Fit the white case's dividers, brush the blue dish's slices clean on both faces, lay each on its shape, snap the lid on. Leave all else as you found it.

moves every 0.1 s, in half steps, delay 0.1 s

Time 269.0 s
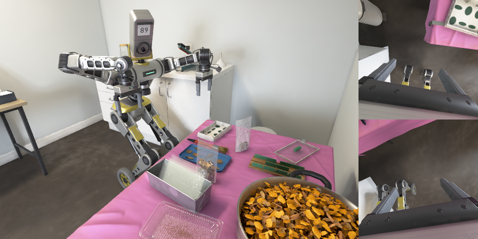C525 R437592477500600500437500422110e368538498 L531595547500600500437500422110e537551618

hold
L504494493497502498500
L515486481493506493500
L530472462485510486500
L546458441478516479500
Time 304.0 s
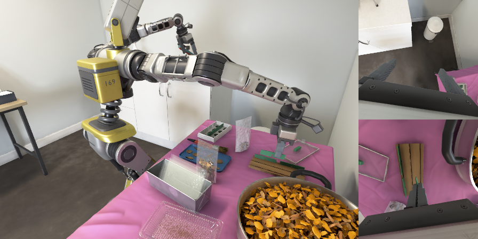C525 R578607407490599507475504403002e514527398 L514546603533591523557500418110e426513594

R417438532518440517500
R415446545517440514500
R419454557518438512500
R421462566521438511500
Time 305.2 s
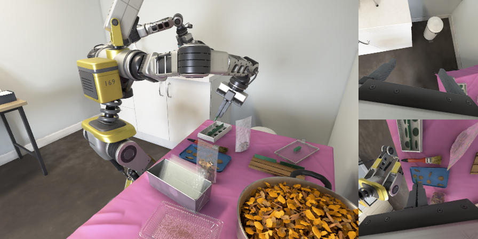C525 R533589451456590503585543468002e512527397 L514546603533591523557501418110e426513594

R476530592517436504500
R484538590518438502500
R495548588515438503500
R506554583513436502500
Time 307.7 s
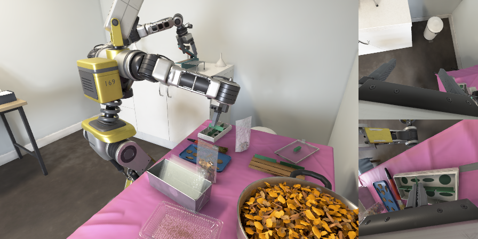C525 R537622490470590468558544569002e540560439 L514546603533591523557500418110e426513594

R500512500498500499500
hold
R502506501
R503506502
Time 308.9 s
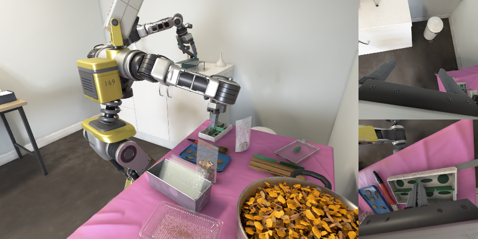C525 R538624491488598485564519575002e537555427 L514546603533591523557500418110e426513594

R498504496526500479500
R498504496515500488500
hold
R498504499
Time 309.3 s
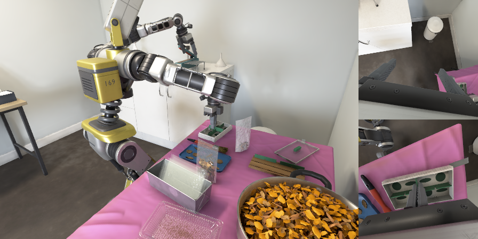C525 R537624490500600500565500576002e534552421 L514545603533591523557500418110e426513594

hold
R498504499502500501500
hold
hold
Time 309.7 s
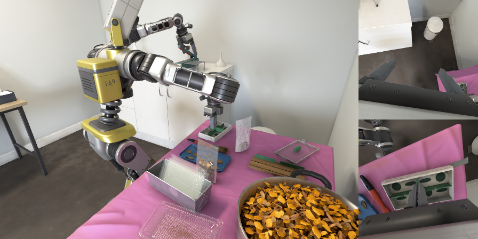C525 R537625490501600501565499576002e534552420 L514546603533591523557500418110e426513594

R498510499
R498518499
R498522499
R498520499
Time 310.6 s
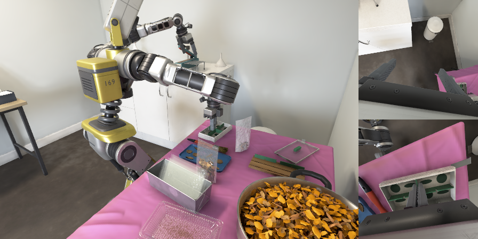C525 R537627490501600501565499576002e534553421 L513546603533591523557500418110e426513594

R500498500
hold
hold
hold
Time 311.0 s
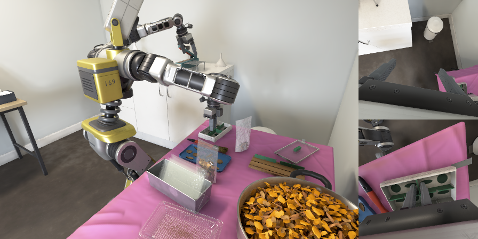C525 R537627490500600500565500576013e534553421 L514546603533591523557500418110e426513594

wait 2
R500484500
R498464499
R489442488498500503500
R480424472495498504500
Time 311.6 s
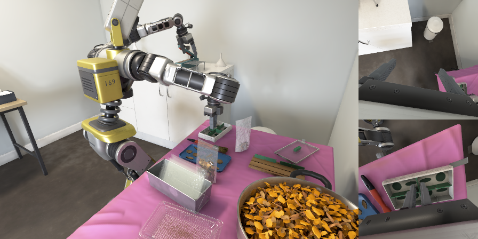C525 R537621490500600500565500576013e533550419 L514546603533591523557500418110e426513594

R480414458495496504500
R487412446496498507503
R499416435496498507500
R509424427496498507500
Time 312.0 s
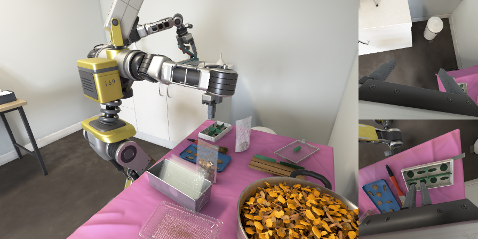C525 R533602480496600497564505577016e527539408 L514546603533591523557500418110e426513594

R521434421498498506500
R530442417498498506500e439462448
R541454415e442470457
R548464412499498504500e449472469
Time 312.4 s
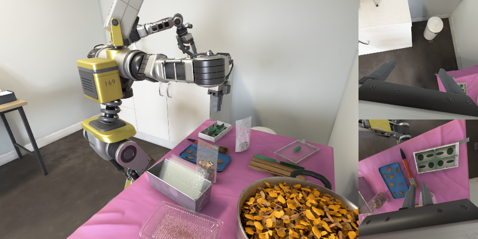C525 R539588462492600496562509578016e513529397 L514545603533591523557500418110e426513594

R554474411e458478477
R560482412499496502500
R565494416500496500500
R566502417502498501500
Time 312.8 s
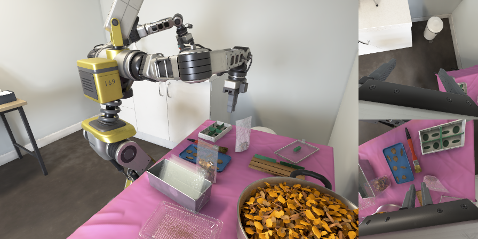C525 R551583443490599496560510579016e506525393 L514546603533591523557500418110e426513594

R570512422503498499500
R574522427501496498500
R577532431501496496500
R577542438501496496500
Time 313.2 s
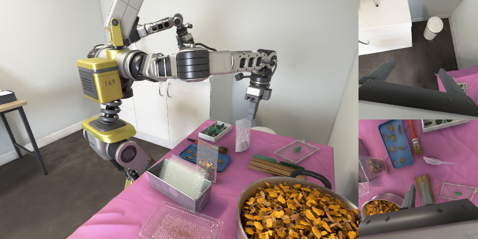C525 R567586425490599498559508581016e509526394 L514546603533591523557500418110e426513594

R577554448501496496500
R576566457502496494500
R573576469503496492500
R569584483501496491500
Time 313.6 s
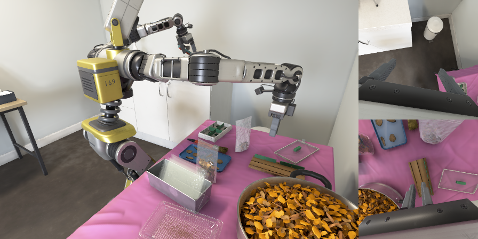C525 R583598414493600499557505582016e518533400 L514546603533591523557500418110e426513594

R562588497501496491500
R551584507500496493500
R534568510500496493500
R518550509
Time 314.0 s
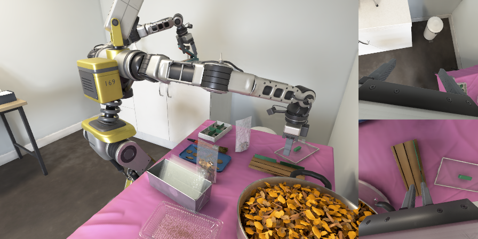C525 R595616413498600500555501584016e527541409 L514546603533591523557500418110e426513594

R508526505
hold
hold
hold
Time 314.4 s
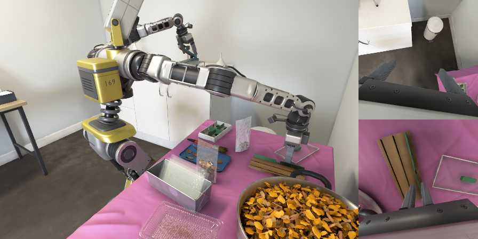C525 R597621414499600500554500584016e529543411 L514546603533591523557500418110e426513594

R500512500
R500524500498498499500
R500528500
R500524500
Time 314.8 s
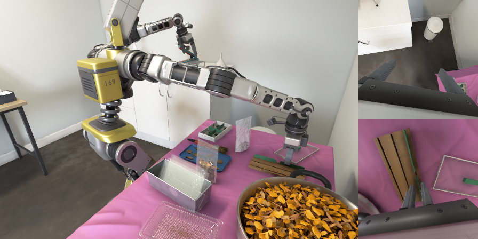C525 R597625414500600499553501585016e529544412 L514546603533591523557500418110e426513594

R500514500
hold
hold
R500500500500500500484
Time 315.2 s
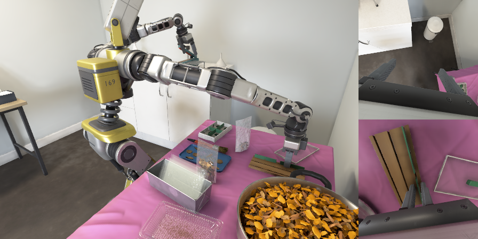C525 R597627414500600499553501585016e530545412 L514546603533591523557500418110e426513594

hold
hold
hold
hold
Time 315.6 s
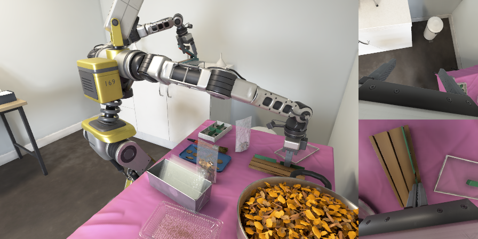C525 R597627414500600499553501585002e530545412 L514546603533591523557500418110e426513594

hold
hold
hold
R502484501
R500466500
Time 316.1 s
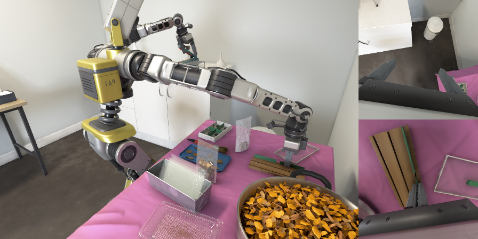C525 R597625414500600499553501585002e529544412 L514546603533591523557500418110e426513594

R487450494499502502500
R474438488498502503500
R458426484497502505500
R441420485496502507500
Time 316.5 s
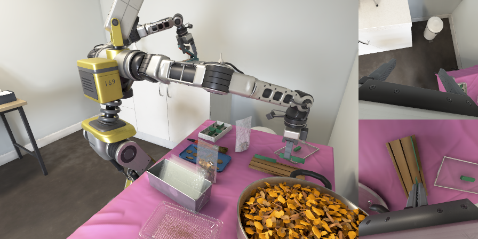C525 R591612411498600497554503584002e524537405 L514546603533591523557500418110e426513594

R428420493496502509500e442458453
R423424504495502511500e445468459
R420432517493502510500
R416438526495502508500
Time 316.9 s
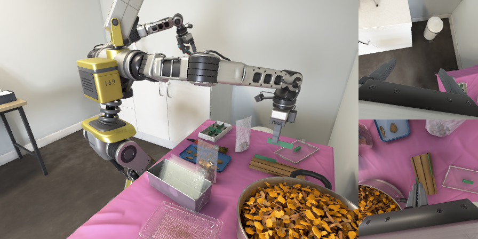C525 R575595412492599493555510583002e511528396 L514545603533591523557501418110e426513594

R414446537496502509500
R414454547495502511500
R416464555493504510500
R416472562493504510500
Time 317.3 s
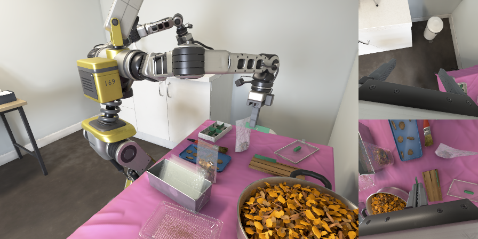C525 R556585422486598489556517581002e502522392 L514546603533591523557501418110e426513594

R418480571496502509500
R422488575496502509500
R429498580495502511500
R432508585493502510500
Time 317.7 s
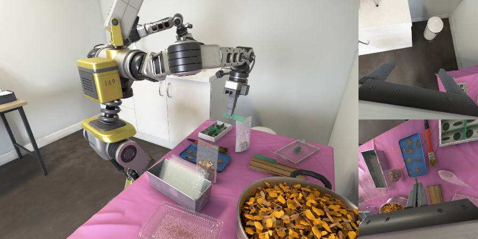C525 R539582438480597485556524579002e503521392 L514546603533591523557501418110e426513594

R439518589495504508500
R446526589496504509500
R456538589496502509500
R466548588495502508500
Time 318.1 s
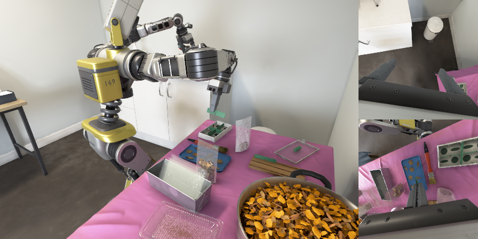C525 R527587457474594481556531577002e517529400 L514546603533591524557501418110e426513594

R480558585495502508500
R492566581495502508500
R505574573495504508500
R517578561494504506500
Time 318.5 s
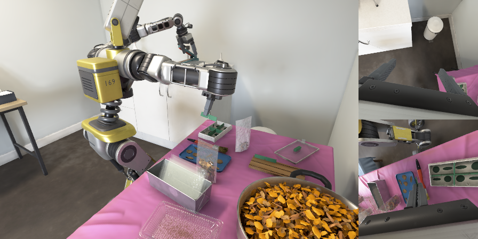C525 R525602475467591476555539574002e532546416 L514546603533591523557501418110e426513594

R526576548495502504500
R529568536497500505500e518540550
R522552521498500503500
R511536509
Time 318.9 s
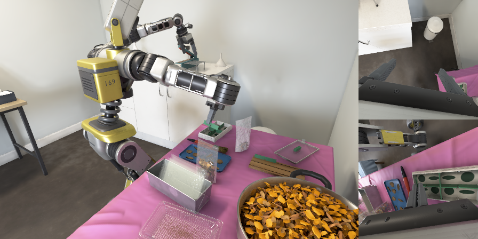C525 R530616483463589473554544572002e537556428 L514546603533591523557500418110e426513594

R503520502
hold
hold
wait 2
R500504500
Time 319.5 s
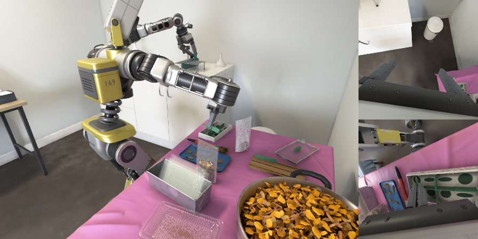C525 R531619483464589473554543572002e536557428 L514546603533591523557500418110e426513594

R500510500
R500510500
R500508500
R501504498498500499500
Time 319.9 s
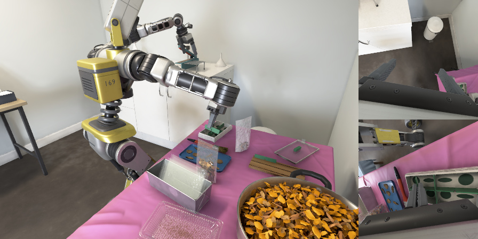C525 R531621483464589473554543572002e536558428 L514546603533591523557500418110e426513594

R502504497497500498500
R501504498494500494500
R500506500492500490500
R500508500492498490500
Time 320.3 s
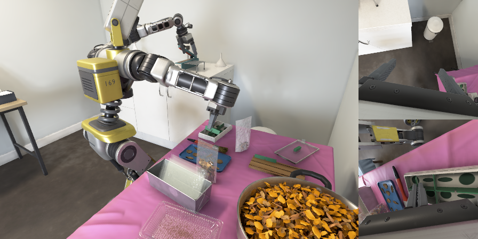C525 R531622483468590470556544570002e537559430 L514546603533591523557500418110e426513594

R500508500492498490500
R500508500
R502512501
hold
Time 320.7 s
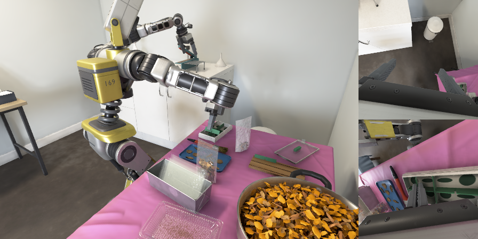C525 R531623483472590466558544569002e537560431 L514546603533591523557500418110e426513594

R502506501
R503506502
R504506505
R504506505505500496500
